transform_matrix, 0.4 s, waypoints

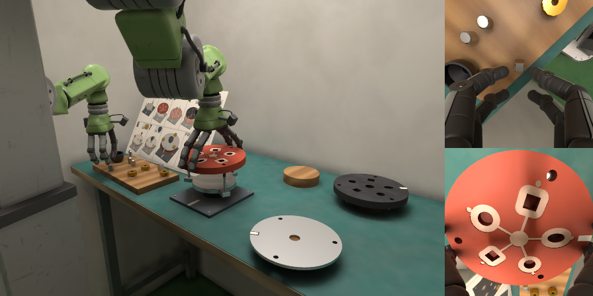R 383 -73 112, 5 -1 -100, -98 20 -5, 126, tips 18 -91 134, 18 93 134, -18 93 135, -18 -93 135. L 329 317 66, 0 0 -100, -88 -48 1, 26, tips 18 21 147, 18 -21 147, -18 -21 147, -18 21 147. Base. Camera -304 -528 406, 81 50 -30, 52 -85 -2
right matrix: -0.205 -0.978 0.048 0.383 -0.979 0.205 -0.011 -0.073 0.001 -0.049 -0.999 0.112; gripper: 0.126; thumb: 0.018 -0.091 0.134; index: 0.018 0.093 0.134; middle: -0.018 0.093 0.135; ring: -0.018 -0.093 0.135
left matrix: 0.477 -0.879 -0.005 0.329 -0.879 -0.477 -0.002 0.317 0.000 0.005 -1.000 0.066; gripper: 0.026; thumb: 0.018 0.021 0.147; index: 0.018 -0.021 0.147; middle: -0.018 -0.021 0.147; ring: -0.018 0.021 0.147
base: 0.000 0.000 0.000

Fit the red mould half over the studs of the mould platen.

right matrix: -0.205 -0.979 0.010 0.384 -0.979 0.205 0.003 -0.073 -0.005 -0.009 -1.000 0.111; thumb: 0.018 -0.088 0.135; index: 0.018 0.088 0.137; middle: -0.018 0.080 0.142; ring: -0.018 -0.081 0.141
left matrix: 0.477 -0.879 -0.004 0.328 -0.879 -0.477 -0.002 0.317 0.000 0.005 -1.000 0.066; index: 0.018 -0.021 0.146; middle: -0.018 -0.021 0.146; ring: -0.018 0.021 0.146
